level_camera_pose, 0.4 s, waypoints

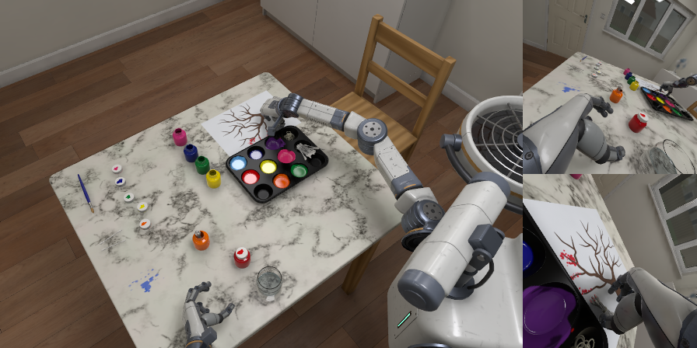R 50 1080 1018, 20 94 27, -78 -1 63, 24, tips 13 20 124, 15 75 125, 6 44 74, -10 41 66, -21 39 59. L -108 1021 360, 53 50 68, 79 1 -62, 64, tips 15 -7 124, 24 -86 125, 7 -87 125, -10 -40 66, -22 -39 59. Camera 1834, 0 81 59, 100 0 0
R513770504520594527422499563024t500500500i500500500m500500500r500500500l500500500 L473755340553550568579501438064t500500500i500500500m500500500r500500500l500500500

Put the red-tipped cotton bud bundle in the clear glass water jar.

R513770504521594526422499563016t502506500i501493500 Lt500501500
